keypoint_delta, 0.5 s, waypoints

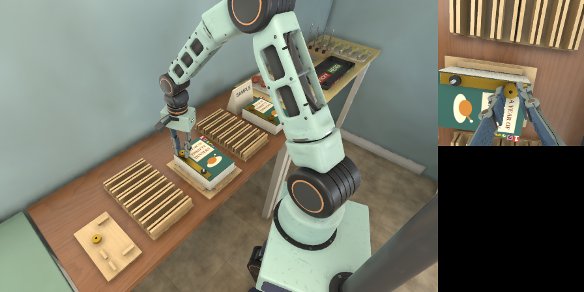R -117 651 652, 0 100 1, -94 0 33, 24. Base. Camera 744, 2 69 72, 100 -2 0

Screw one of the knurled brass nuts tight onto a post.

R499501500476500501525500497 B500500500
